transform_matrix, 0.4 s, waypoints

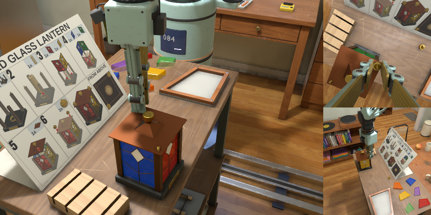R 838 210 1036, 0 0 -100, -97 -24 0, 23. Camera 1380 516 1472, -73 -34 -60, -41 91 -1
matrix: 0.235 -0.972 0.001 0.838 -0.972 -0.235 0.004 0.210 -0.003 -0.002 -1.000 1.036; gripper: 0.023

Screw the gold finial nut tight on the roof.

matrix: -0.426 -0.905 0.003 0.838 -0.905 0.426 0.002 0.209 -0.003 -0.002 -1.000 1.036; gripper: 0.016
